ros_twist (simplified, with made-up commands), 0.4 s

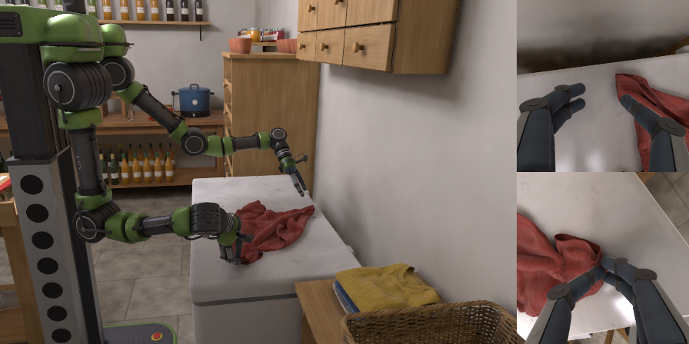R 473 -260 879, 20 27 -94, -57 -75 -34, 0, tips 0 -5 146, 12 5 147, -12 6 147. L 775 134 924, 44 -20 -87, -25 -96 10, 47, tips 0 32 146, 12 -32 147, -12 -31 147. Base. Camera 392 -1234 1484, 14 94 -32, 99 -14 1

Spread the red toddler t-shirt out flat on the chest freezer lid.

right_twist: {linear: {x: 0.000, y: 0.000, z: 0.000}, angular: {x: 0.00, y: 0.00, z: 0.00}}
right_gripper: {position: 0.000}
right_thumb: {thumb_x: 0.000, thumb_y: 0.000, thumb_z: 0.000}
right_index: {index_x: 0.000, index_y: 0.000, index_z: 0.000}
right_middle: {middle_x: 0.000, middle_y: 0.000, middle_z: 0.000}
left_twist: {linear: {x: -0.128, y: 0.011, z: 0.065}, angular: {x: 0.01, y: 0.30, z: 0.26}}
left_gripper: {position: 0.046}
left_thumb: {thumb_x: 0.000, thumb_y: 0.000, thumb_z: 0.000}
left_index: {index_x: 0.000, index_y: 0.000, index_z: 0.000}
left_middle: {middle_x: 0.000, middle_y: 0.000, middle_z: 0.000}
cmd_vel: {linear: {x: 0.000, y: 0.000}, angular: {z: 0.000}}
